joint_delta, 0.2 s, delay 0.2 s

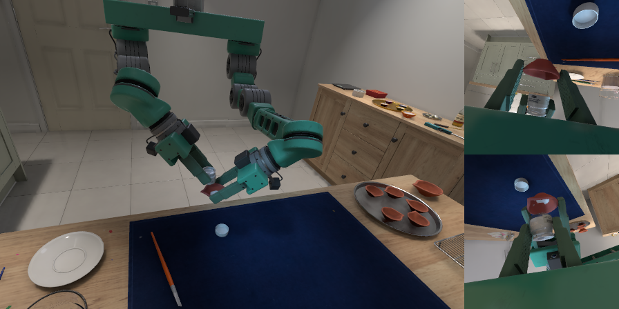R joints -19 59 42 1 68 -100 -33, 648 141 137, 7 67 -74, -99 11 0, 34. L joints 8 52 34 16 100 -139 -38, 644 158 92, -7 -71 -70, 99 -10 1, 55. Torso joints 59. Base. Camera 1109 143 464, -87 8 -49, 3 99 12

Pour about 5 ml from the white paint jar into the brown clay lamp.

R498499501501497503501494 L497486502520510491516495 B500500500
